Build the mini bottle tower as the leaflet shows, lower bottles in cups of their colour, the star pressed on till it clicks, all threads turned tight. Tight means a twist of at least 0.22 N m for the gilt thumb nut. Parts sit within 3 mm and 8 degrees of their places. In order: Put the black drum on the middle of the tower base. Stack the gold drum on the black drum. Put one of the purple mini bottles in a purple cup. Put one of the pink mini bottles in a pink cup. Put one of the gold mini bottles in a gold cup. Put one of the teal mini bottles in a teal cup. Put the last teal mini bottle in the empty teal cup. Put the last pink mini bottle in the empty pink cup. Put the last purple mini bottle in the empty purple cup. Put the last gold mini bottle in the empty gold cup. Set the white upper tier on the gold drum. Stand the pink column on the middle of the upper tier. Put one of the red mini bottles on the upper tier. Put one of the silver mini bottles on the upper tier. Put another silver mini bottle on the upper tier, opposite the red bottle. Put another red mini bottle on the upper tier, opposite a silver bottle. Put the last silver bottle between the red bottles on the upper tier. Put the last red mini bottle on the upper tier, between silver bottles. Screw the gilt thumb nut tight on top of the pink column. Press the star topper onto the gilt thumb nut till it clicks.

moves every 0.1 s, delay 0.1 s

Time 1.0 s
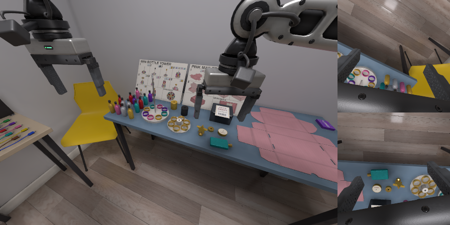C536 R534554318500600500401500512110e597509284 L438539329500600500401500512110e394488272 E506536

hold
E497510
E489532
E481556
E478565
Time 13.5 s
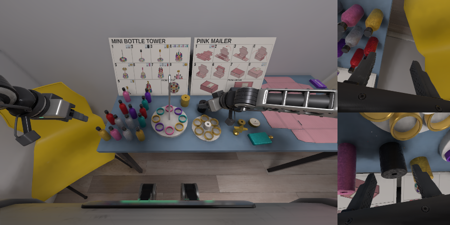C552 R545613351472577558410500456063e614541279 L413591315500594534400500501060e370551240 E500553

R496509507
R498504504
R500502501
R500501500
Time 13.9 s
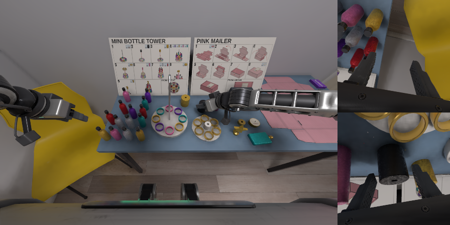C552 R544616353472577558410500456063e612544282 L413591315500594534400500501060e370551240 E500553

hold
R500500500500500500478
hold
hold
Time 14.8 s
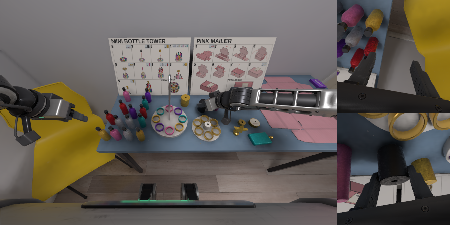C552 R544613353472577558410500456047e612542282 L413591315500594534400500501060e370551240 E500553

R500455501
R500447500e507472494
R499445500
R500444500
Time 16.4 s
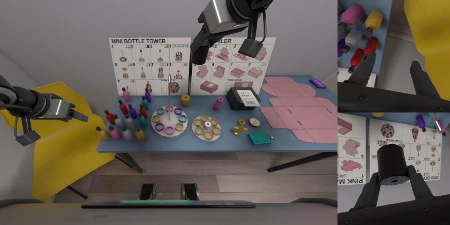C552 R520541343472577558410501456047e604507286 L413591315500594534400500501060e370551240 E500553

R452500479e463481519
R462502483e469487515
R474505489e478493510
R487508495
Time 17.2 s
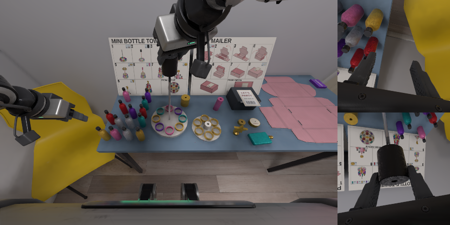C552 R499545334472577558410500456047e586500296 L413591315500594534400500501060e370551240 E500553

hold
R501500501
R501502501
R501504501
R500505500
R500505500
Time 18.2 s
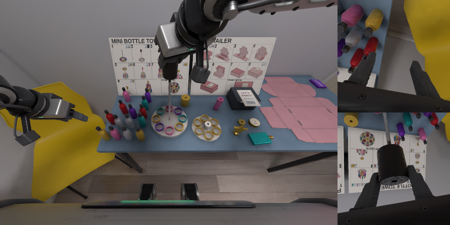C552 R499549335472577558410500456047e587502297 L413591315500594534400500501060e370551240 E500553

R500505500
R500505500
R500505500
R500505500
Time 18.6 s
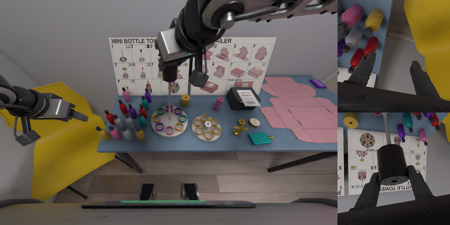C552 R499551335472577558410500456047e586503298 L413591315500594534400500501060e370551240 E500553

R500505500
R500505500
R500505500
R500505500
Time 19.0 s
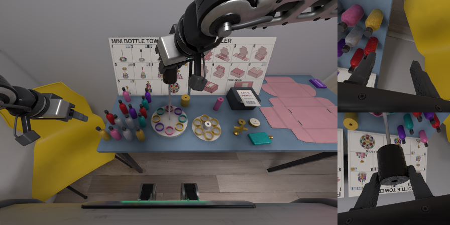C552 R499553335472577558410500456047e586504298 L413591315500594534400500501060e370551240 E500553

R500505500
R500504500
R500504500500500500500
R500500500
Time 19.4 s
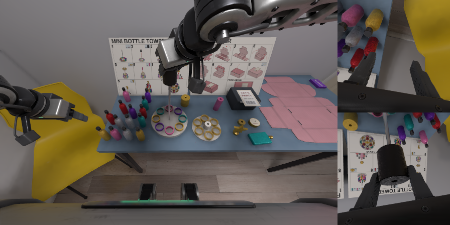C552 R499554335472576558410501456047e586505299 L413591315500594534400500501060e370551240 E500553

hold
hold
hold
hold
hold
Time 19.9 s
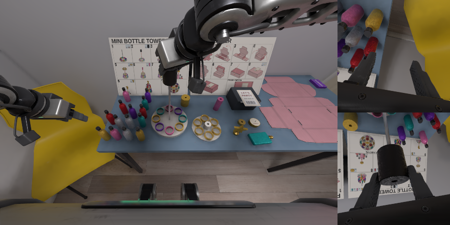C552 R499554335472576558410500456047e586504299 L413591315500594534400500501060e370551240 E500553

hold
R500499500
hold
R500499499
R500501499
R500503500
R500504500
hold
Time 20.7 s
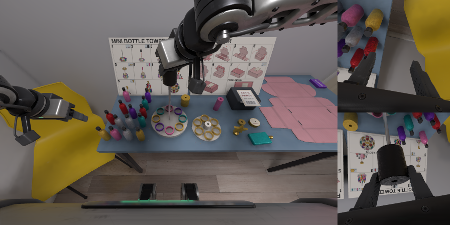C552 R499555335472576558410500456047e586505299 L413591315500594534400500501060e370551240 E500553

R500501500
hold
hold
R500505500
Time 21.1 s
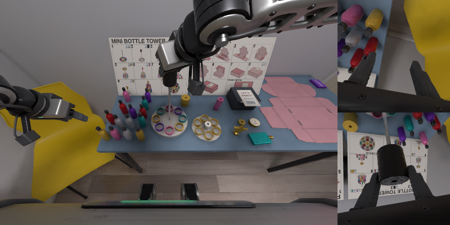C552 R499555335472576558410500456047e586505299 L413591315500594534400500501060e370551240 E500553

R500513500
R500524500
R500532500
R500536499
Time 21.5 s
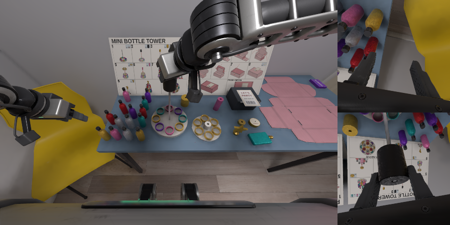C552 R499564335472576558410500456047e586510301 L413591315500594534400500501060e370551240 E500553

R500537499
R500537500
R500538500
R500538500
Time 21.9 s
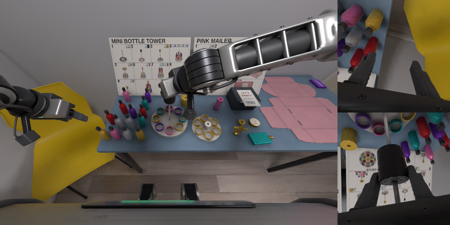C552 R499581335472576558410500456047e584520304 L413591315500594534400500501060e370551240 E500553

R500537500
R500537500
R500537499e494521504
R500537499
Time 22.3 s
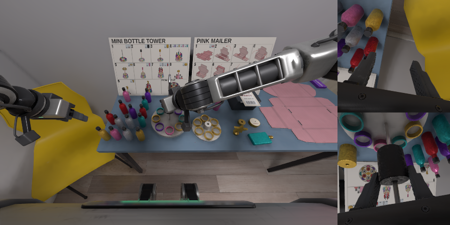C552 R499597334472576558410500456047e582530306 L413591315500594534400500501060e370551240 E500553

R500535500
R500529500
R500520500
R500512500
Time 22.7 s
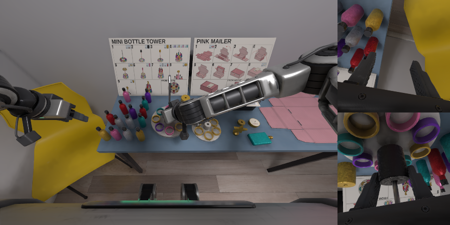C552 R499610335472576558410500456047e580539307 L413592315500594534400500501060e370551240 E500553

R501507500
R501503500
R500502500500500500514
hold
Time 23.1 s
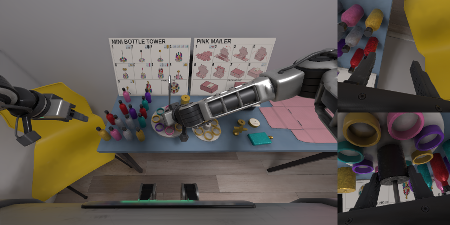C552 R499612335472576558410500456049e580540307 L413592315500594534400500501060e370551240 E500553

R500500500
hold
R501499499
R502494496
R505488491
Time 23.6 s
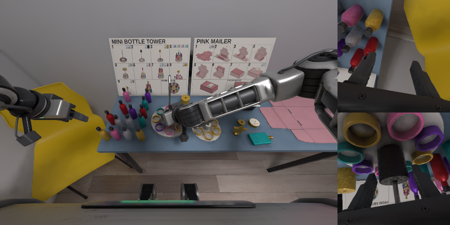C552 R499611334472576558410500456061e581540307 L413592315500594534400500501060e370551240 E500553

R510480484
R516476479
R525482480
R532492486500500500503
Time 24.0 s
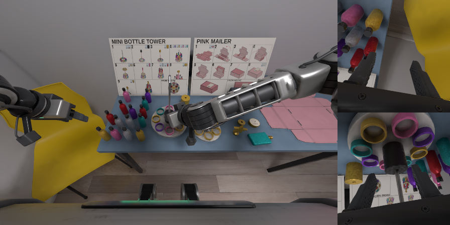C552 R506603326471576558410500456061e589535303 L413592315500594534400500501060e370551240 E500553

R533499499
R531502513
R524502531
R518502545
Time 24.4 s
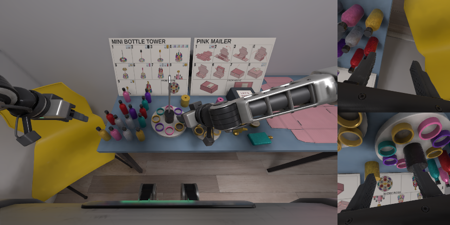C552 R519603331471576558410500456064e601532295 L413592315500594534400500501060e370551240 E500553

R515503552499501500500
R514503551e496488503
R510504541500500500500
R506505530
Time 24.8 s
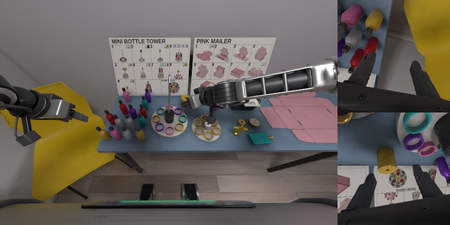C552 R525604351472577558410500456064e600528296 L413591315500594534400500501060e370551240 E500553

R501508519
R498509510
R497506504
R499502501
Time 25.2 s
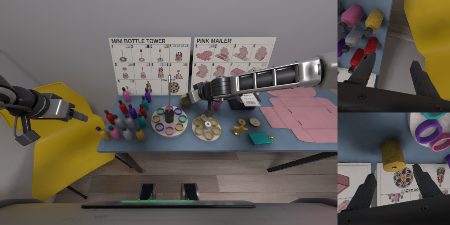C552 R525607357472577558410500456064e597529298 L413591315500594534400500501060e370551240 E500553

hold
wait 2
R499504503
R497508506
R495512509
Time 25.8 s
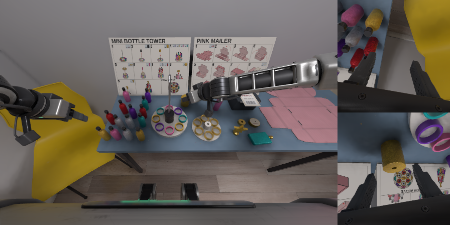C552 R525608358472577558410500456064e596530299 L413591315500594534400500501060e370551240 E500553

R494515511
R494515511
R495513509
R497508507
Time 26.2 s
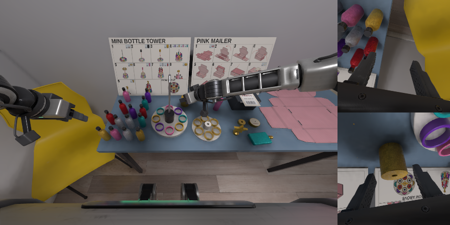C552 R523613362472577558410500456064e593534301 L413591315500594534400500501060e370551240 E500553

R498505504
R499502502
hold
hold
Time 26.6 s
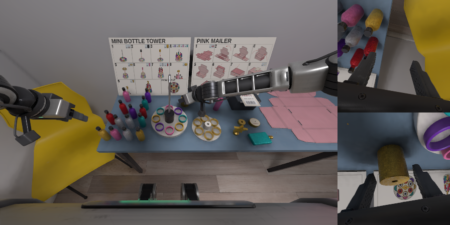C552 R522616364472577558410500456064e591535302 L413591315500594534400500501060e370551240 E500553

R500500500500500500477
hold
hold
hold
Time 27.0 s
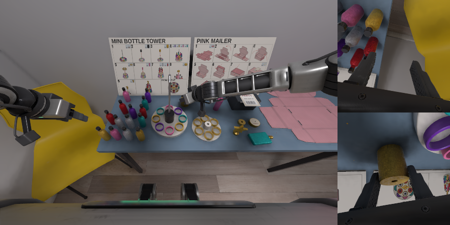C552 R522616364472577558410500456047e591535302 L413591315500594534400500501060e370551240 E500553

R500499500
R500493500
R500483500500500500490
R500468500500498500500
R500456500500496500500
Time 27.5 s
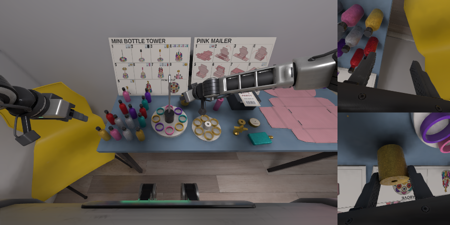C552 R522611364471577558410500456047e591533302 L413591315500594534400500501060e370551240 E500553

R499448499500495500500e503457493
R497445498500495500500
R492444496500495500500
R487446493500494500500
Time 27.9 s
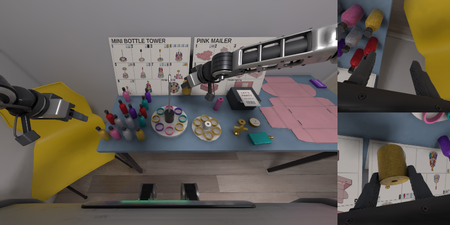C552 R520586363467576555414500449047e593512297 L413591315500594534400500501060e370551240 E500553

R478450489500494500500
R470455485499494500500
R463461481499494500500e483476499
R460465479500494500500e479477500
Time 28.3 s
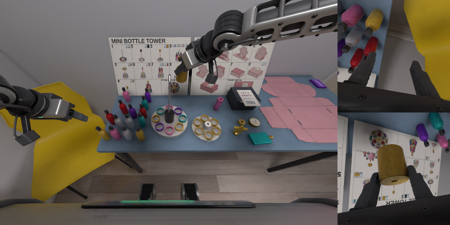C552 R511568358463577552418500442047e591503295 L413591315500594534400500501060e370551240 E500553

R458467478500494500500e477479501
R460468478500494500500
R468468477500494500500
R481470474500494501500
